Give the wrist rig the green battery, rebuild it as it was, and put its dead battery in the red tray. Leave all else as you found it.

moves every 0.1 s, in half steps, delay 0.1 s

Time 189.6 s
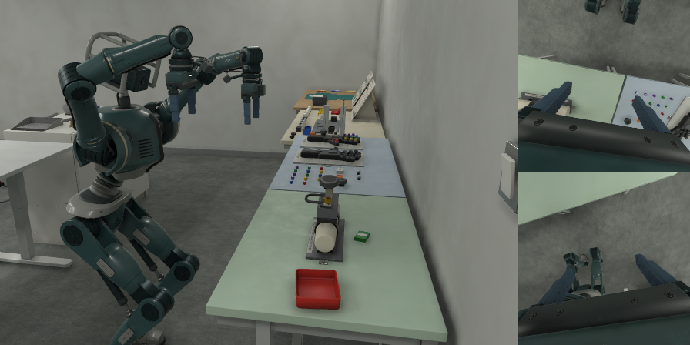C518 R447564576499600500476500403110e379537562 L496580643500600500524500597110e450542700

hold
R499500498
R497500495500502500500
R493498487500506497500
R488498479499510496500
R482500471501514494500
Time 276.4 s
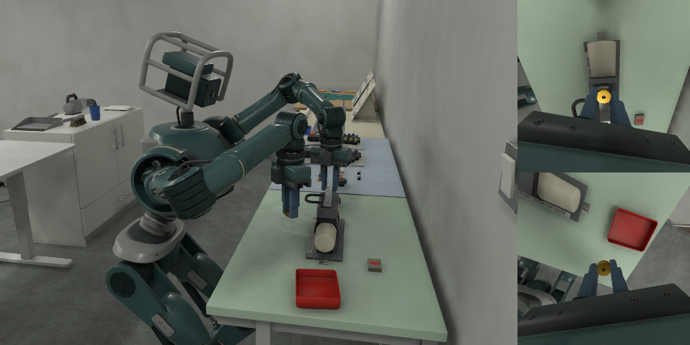C518 R518611505500600500543500410022e466578455 L553619572500600500583500444022e531552642

L500500500500610500500
L500500500500610500500e512522506
L500500500501610502500
L500500500501610502500
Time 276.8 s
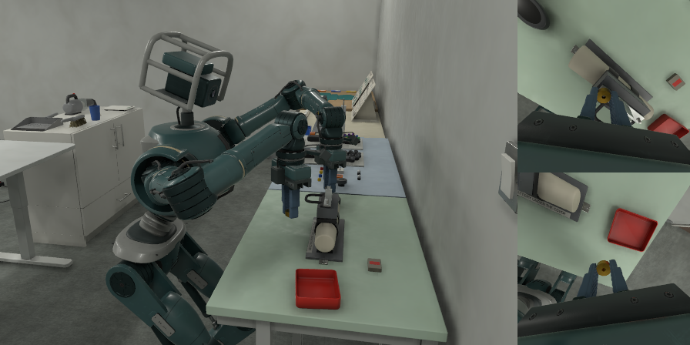C518 R518611505500600500543500410022e466578455 L553619572500600500507500400022e535559644

L500500500500610500500
L500500500500610500500
L500500500500610500500e508516501
L500500500502610499500
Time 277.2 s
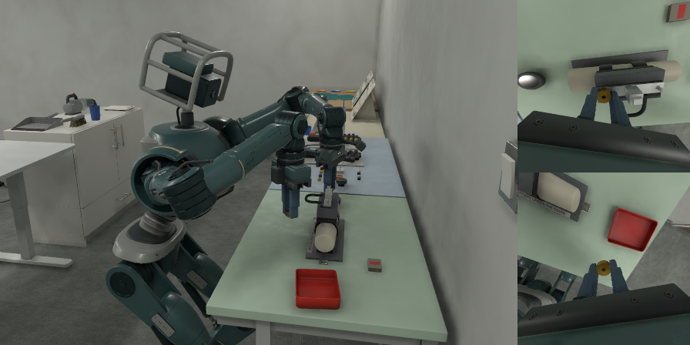C518 R518611505500600500543500410022e466578455 L553619572500600500440500420022e537563645

L500500500502610499500
L500500500500610500500
L500500500500612500500
L500500500500610500500
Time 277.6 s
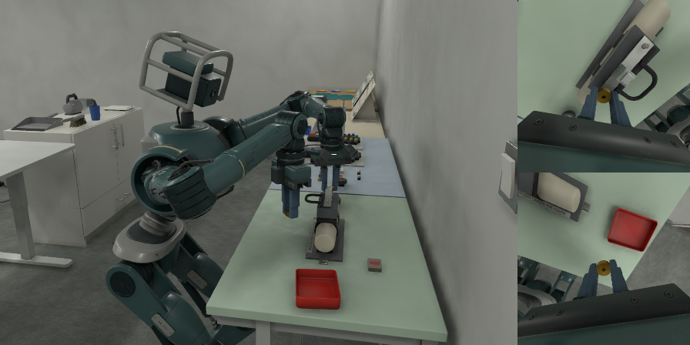C518 R518611505500600500543500410022e466577455 L553619572500600500401500489022e539567645

L500500500500610500500e504512499
L500500500500610500500
L500500500502610499500
L500500500502610499500
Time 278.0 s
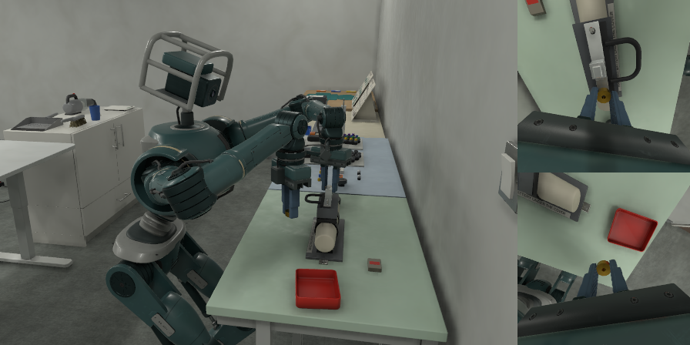C518 R518611505500600500543500410022e466578455 L553619572500600500423500564022e540571645

L500500500500612500500
L500500500500604500500
L500500500500566500500
L500500500500526500500
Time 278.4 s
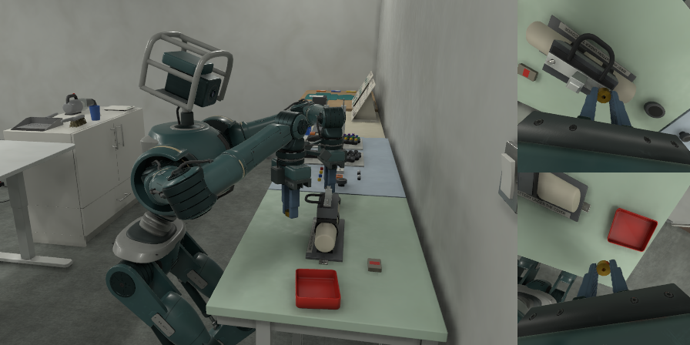C518 R518611505500600500543500410022e466578455 L553619572500600500492500600022e541575645

hold
hold
L500500500500502500512
hold
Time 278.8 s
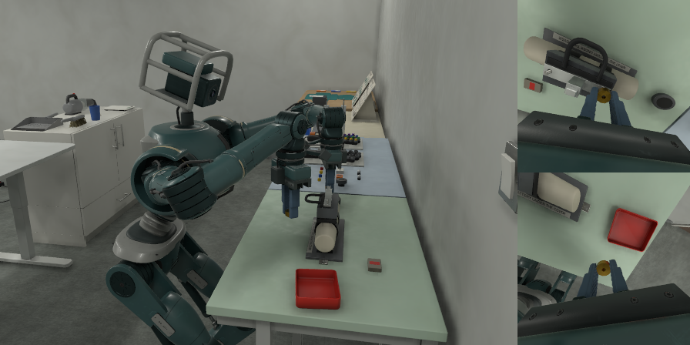C518 R518611505500600500543500410022e466577455 L553619572500600500502500600022e542575645

hold
L500500500500502500500
L500496500
L500474500e495480496
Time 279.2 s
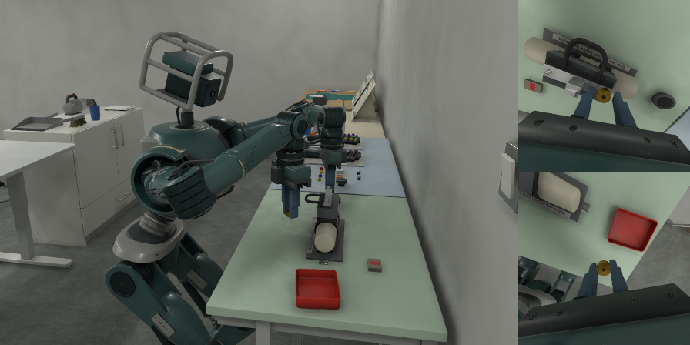C518 R518611505500600500543500410022e466578455 L553619572500600500503500600034e542575645

R502500503 L500448500
R512496521500498500500 L501430504500496500500
R527494542500494500500 L502430513500490500540
R544492565500492500500 L507458530500478500540
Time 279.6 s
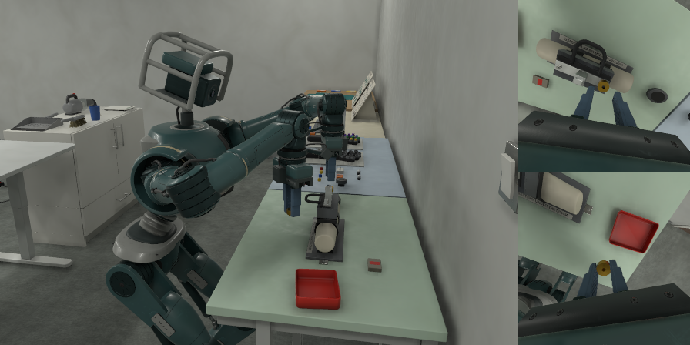C518 R520610508500600500544500410022e468577456 L553608572500600500501500600035e540570644

R553490578500490500500 L510490545500468500537
R558488584500488500500 L512514551500464500500
R558488584502488499500e571474565 L512524551500464500500
R558488584502488499500 L512528548501464502500
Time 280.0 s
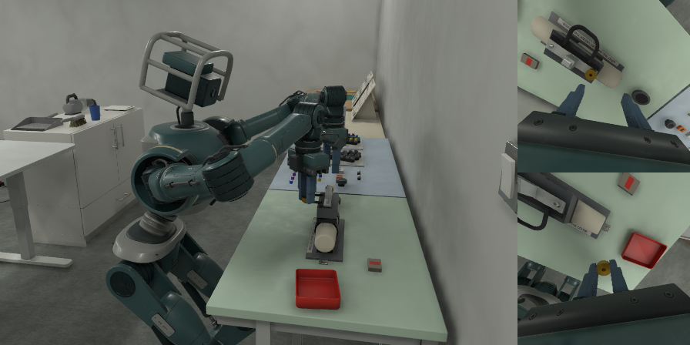C518 R531608524499600500551500414022e484573466 L555606582500600499478501598071e538569651

R558488584499488498500 L510528549501464502500
R558492584499488498500 L510528549500464500500
R553502580502488499500 L510528549499464498500e487508547
R538526556502492499500 L512528548500464500500
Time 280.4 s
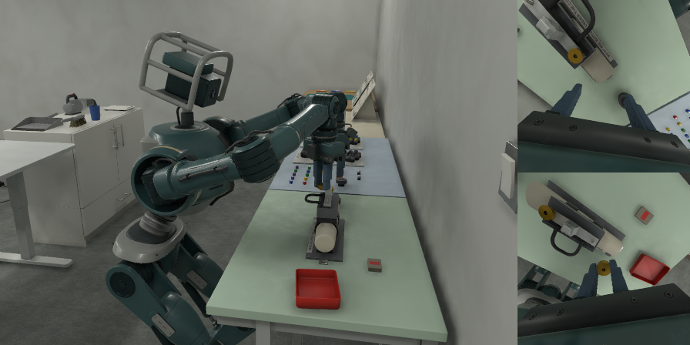C518 R543606542500600499558500419022e498569482 L558612592500600500453500588076e537572661

R522548531502496499500 L512526548500464500500
R511548512 L512526548500464500500
R502534503 L512526551500464500500
R499516498 L512528551500464500500
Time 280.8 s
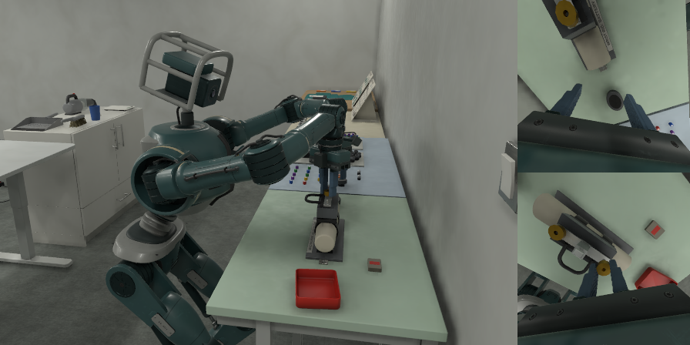C518 R548615549500600501560500420022e504572489 L560618603500600500431500572076e534575671

L510528549500464500500
L510526549500462500500
L510526549500462500500
L510528549500464500500
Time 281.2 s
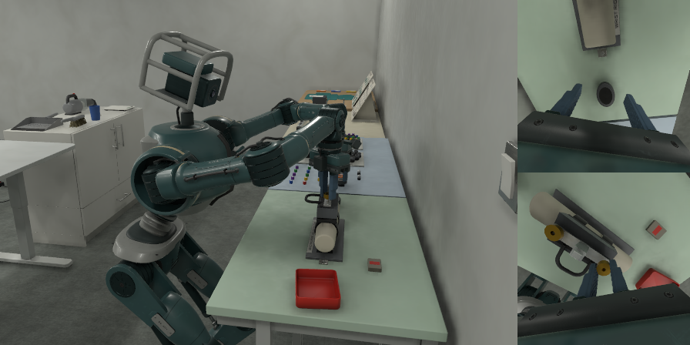C518 R548616548500600501560500420022e504573488 L563624613500600499414500550076e530579679

L512530548500464500500
L512540548501466502500
L511552543501468502500
L505554528500480500500e485514520
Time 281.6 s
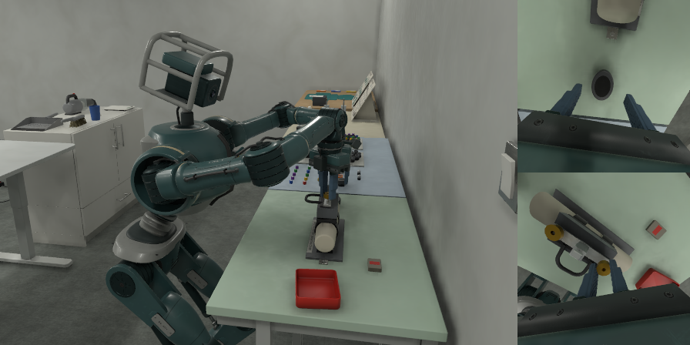C518 R548616548500600501560500420022e504573488 L565632624500600500404500526076e526583686

L502548513500492497500
R500500500 L502526503
L502510499500498500500
hold
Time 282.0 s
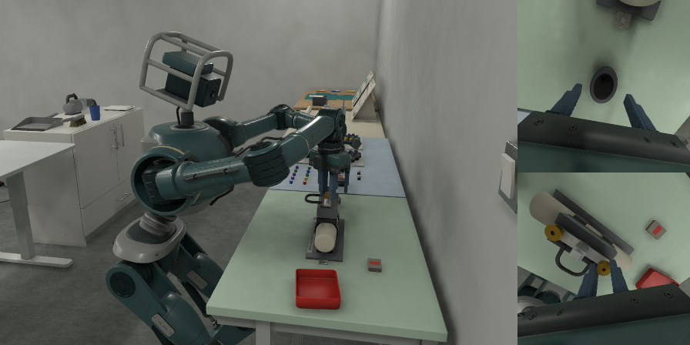C518 R548616548500600501560500420022e504573488 L566640626501600500402500520076e524585689

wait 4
R500502500
R500504500
R500512500
R500518500
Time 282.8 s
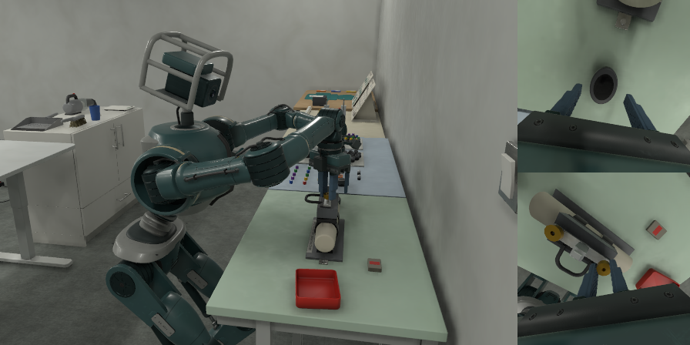C518 R548616548500600501560500420022e504574488 L566640626500600500402500519076e524585689

R500514500
hold
hold
R500502500500546500500e497488502 L501516502500502500494
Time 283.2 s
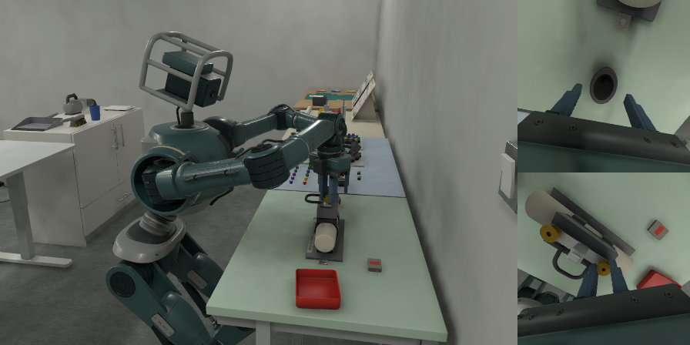C518 R548618548500600500560500420022e504575488 L566640626500600500402500519076e524585689

R500502500500592500500 L502534503
R500502500500612500500 L501544502
R500502500500612500500 L500544500
R500502500502612499500e494480502 L500536500
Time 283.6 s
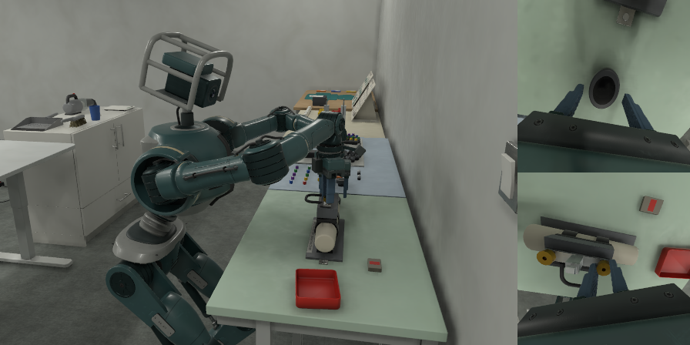C518 R548619548500600500511500401022e503572488 L566646627500600500402500520070e524588689

R500502500502614499500 L501526502
R500502500502614499500 L500514500
R501502502502612499500e493480505 L500504500500500500460
R501502502502612499500 L500500500500500500460
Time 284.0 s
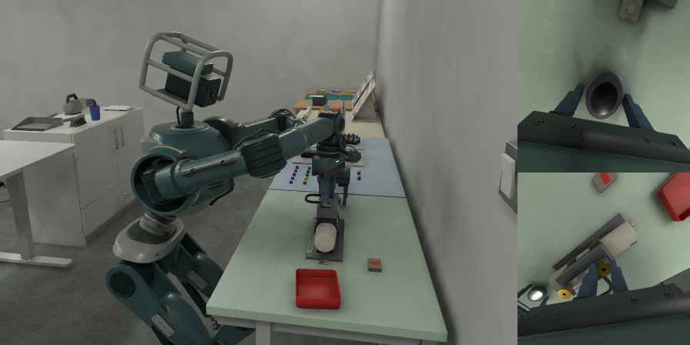C518 R548619548500600500434500425022e502568489 L566652627500600500402500520070e524590689

R501500502502614499500 L500500500500500500460
R500500500502614499500e491478504 L500500500500500500460
R501500502503612498500 L500500500500500500490
R501500502503612498500 L500500500500500500490
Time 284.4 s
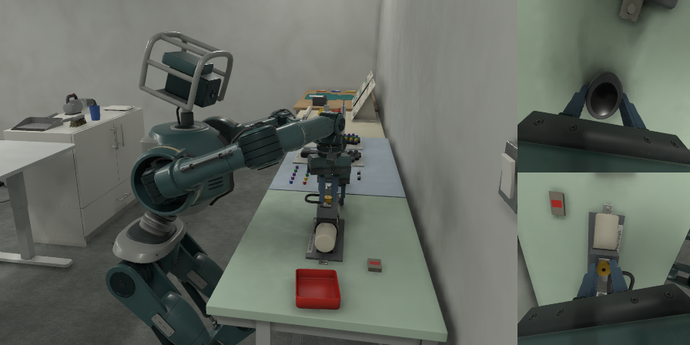C518 R548619548499600500400499499022e501564490 L566652627500600500402500520054e524590689

R501500502502612496500e490474507 L500496500500500500490
R501500502500614497500 L500478500
R500500500502606499510 L500452500
R500500500502566499509 L502428499
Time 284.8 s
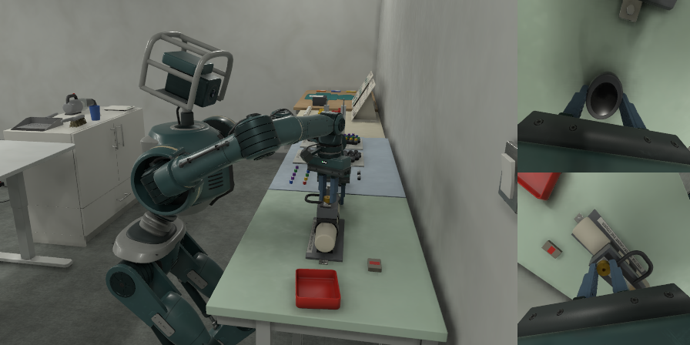C518 R548619548500600500432500573022e499559492 L566650627500600500402500520054e524589689

R502498499499524498500 L500410500
L499402498
R503500500 L500402500e499460491
R514500500500500500500 L500404500
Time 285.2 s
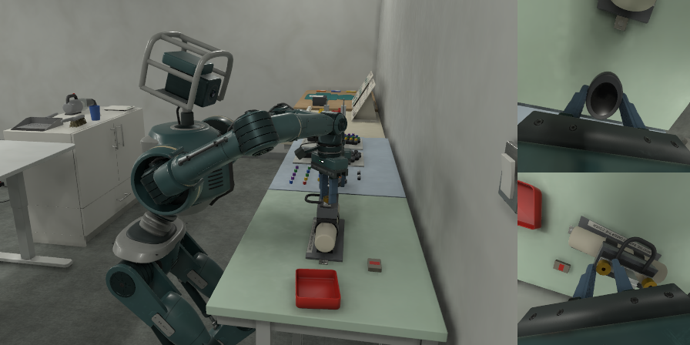C518 R548619548500600500456500590031e498557492 L566632627500600500402501520054e524584688

R527498496 L500410500
R528498487 L500428500
R525500477 L500450500
R519500464e494498492 L500474497
